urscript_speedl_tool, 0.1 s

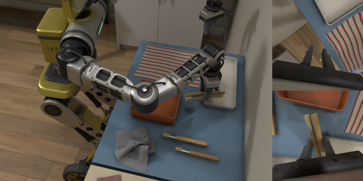R 260 854 783, 0 100 -1, -14 1 99, 32. L 341 833 1180, 0 100 0, -87 0 -49, 27. Base. Camera 939, -1 73 69, 100 1 0

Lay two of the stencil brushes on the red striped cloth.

speedl(in_tool([0.026, 0.228, 0.003, -0.02, -0.02, -0.90]), a=5) # right
rq_move(255) # right
speedl(in_tool([0.000, 0.000, 0.000, 0.00, 0.00, 0.00]), a=5) # left
rq_move(192) # left
set_base([0.000, 0.000, 0.00])
